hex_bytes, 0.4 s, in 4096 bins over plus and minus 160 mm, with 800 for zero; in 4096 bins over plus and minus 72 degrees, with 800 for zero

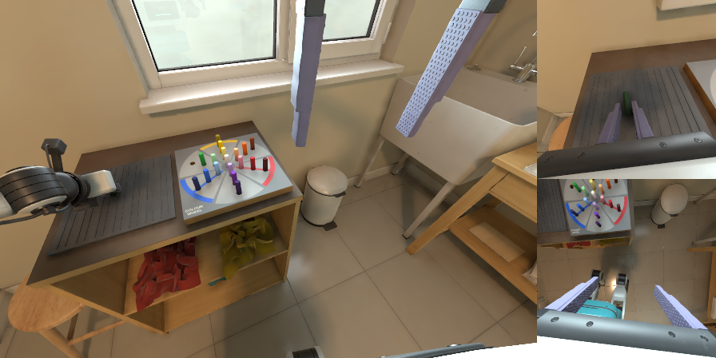R 105 125 210, 0 100 0, 99 0 15, 128. L -450 417 373, -31 71 63, 90 0 44, 24. Base. Camera 449, 0 71 70, 100 0 0

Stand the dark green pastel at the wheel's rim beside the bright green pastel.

8008008008008008000007F87FF80C8048007FAEB1800800800
